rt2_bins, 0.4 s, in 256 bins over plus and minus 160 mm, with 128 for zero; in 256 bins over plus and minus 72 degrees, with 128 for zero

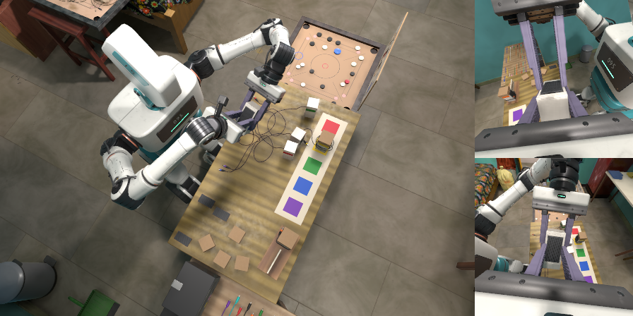R 382 120 441, 0 65 -76, 100 -1 -1, 37. L 382 126 397, 0 -74 -67, -100 0 1, 49. Base. Camera 719 -214 1416, -26 20 -95, 77 64 -7

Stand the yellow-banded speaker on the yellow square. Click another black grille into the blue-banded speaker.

0 127 117 141 128 128 128 255 128 128 128 128 128 128 178 128 128 128
